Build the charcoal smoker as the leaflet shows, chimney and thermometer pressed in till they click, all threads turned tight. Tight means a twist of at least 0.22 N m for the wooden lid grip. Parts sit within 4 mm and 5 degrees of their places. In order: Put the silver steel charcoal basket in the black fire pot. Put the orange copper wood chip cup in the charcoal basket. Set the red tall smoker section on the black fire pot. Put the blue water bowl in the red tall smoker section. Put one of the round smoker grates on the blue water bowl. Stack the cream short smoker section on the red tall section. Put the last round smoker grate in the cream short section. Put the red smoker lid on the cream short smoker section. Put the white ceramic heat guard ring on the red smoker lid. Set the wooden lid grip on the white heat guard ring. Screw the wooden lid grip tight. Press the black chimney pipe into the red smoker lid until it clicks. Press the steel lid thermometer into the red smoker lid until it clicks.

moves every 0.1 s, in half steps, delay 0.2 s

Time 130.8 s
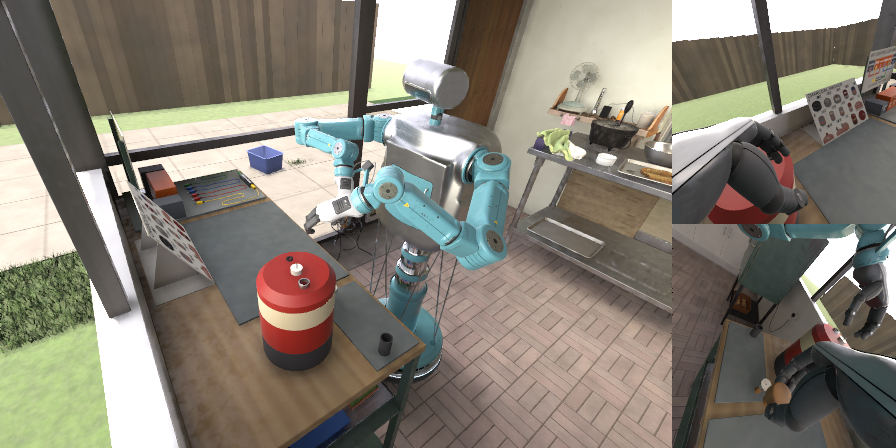C533 R515643484499600499500499400025t516526624i522567626m504566625e477599571 L497618432477584550591500542050t515486624i521421625m504421626e593616410

R453462594502478500500
R447464591500478500500
R441466589500480498500
R436468585502480498500
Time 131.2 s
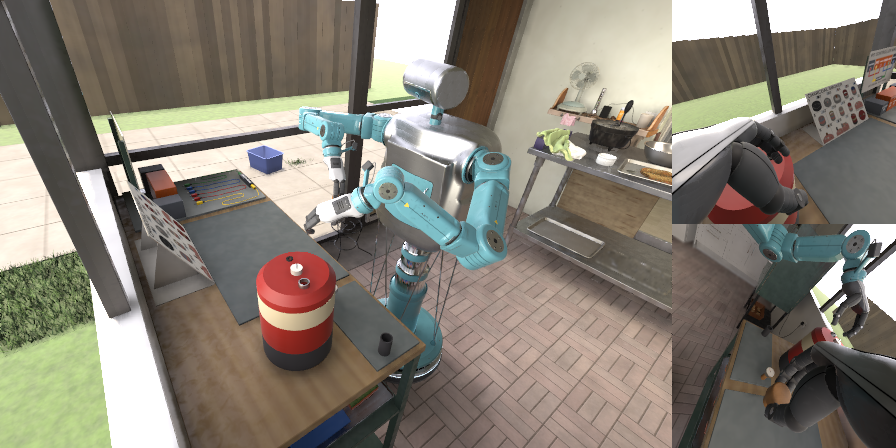C533 R507634504500600500514500401025t516526624i522567626m504566625e479595596 L497619432477584550591500542050t515486624i521421625m504421626e593616410

R430470580502480500500
R424472576502480500500
R420472574502480498500
R416472570502480498500
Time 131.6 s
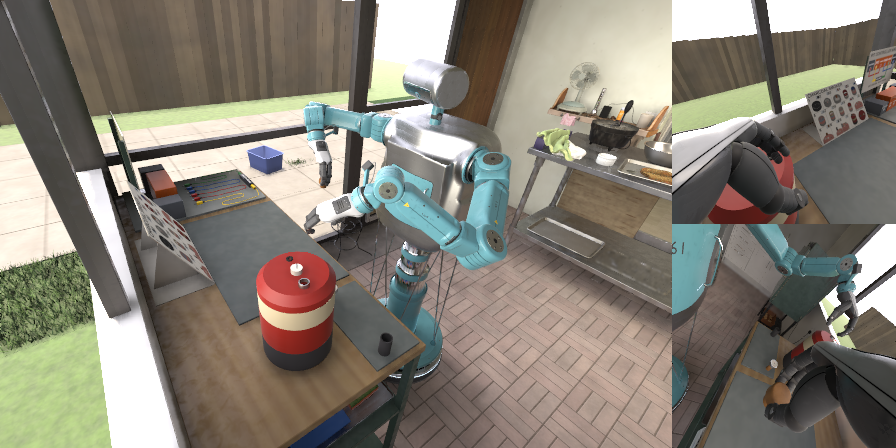C533 R496628520500600499527500404025t516526624i521567626m504566625e487594614 L497618432477584550591500542050t515486624i521421625m504421626e593616410

R410474565500478500500
R407476559500478500500
R405476555502480500500e483490475
R403478551502480500500e478486465
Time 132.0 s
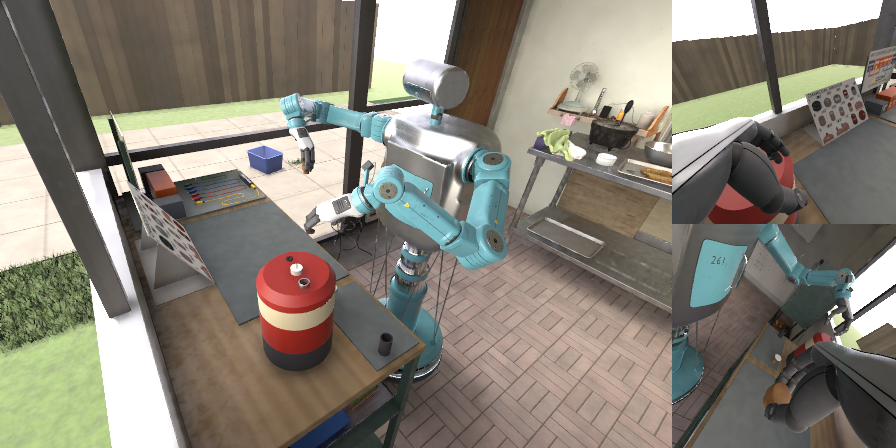C533 R477621537500600499543499410025t516526624i521567626m504566625e490594619 L497618432477584550591500542050t515486624i521421625m504421626e593616410

R404480545502480500500
R406484539502482502500
R416490530502484502500
R435502523502488500500
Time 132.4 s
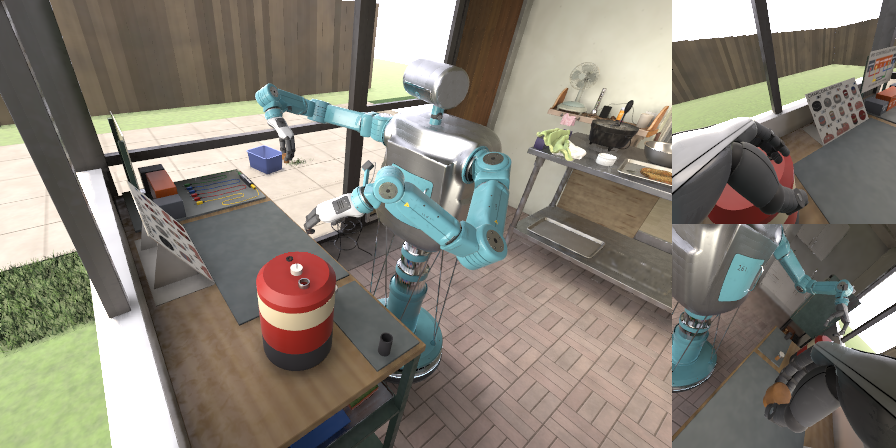C533 R457617548501600499556499417025t516526624i521567626m504566625e486592613 L497618432477584549591500542050t515486624i521421625m504421626e593616410

R457506514502492500500
hold
Rt503521494i499484495m501493497
Rt502517496i499487496m501495498
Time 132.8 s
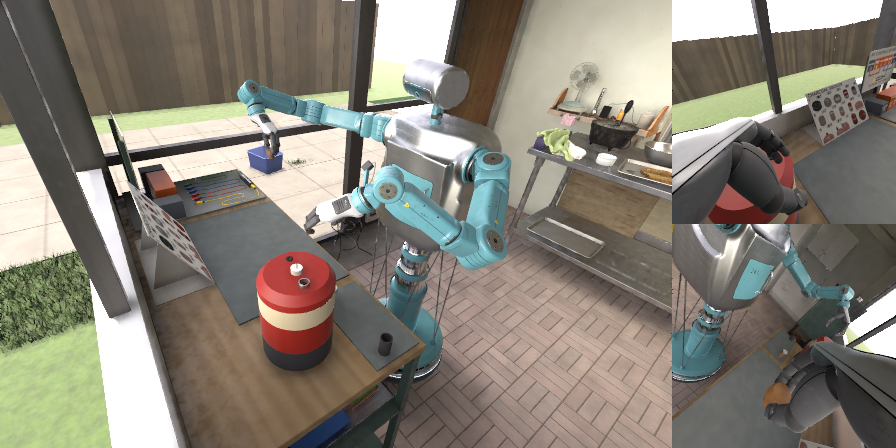C533 R443616553501600499564499423025t516526624i521567626m504566625e481591602 L497619432477584549591500542050t515486624i521421625m504421626e593616410

hold
Rt502518495m500495498
B502505504
B506513510
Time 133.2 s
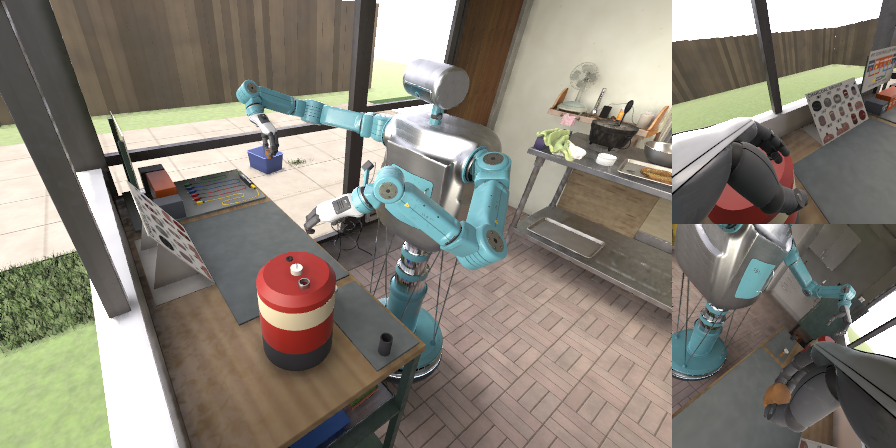C533 R443616553500600500564499423026t516525624i522566625m504565625e481590601 L497618432477584550591500542050t515486624i521421625m504421626e593616410

Rt503521494i499485496m501494498 B511523516
R500500492t503522493i499485495 B515532522
B518540528
B521547533
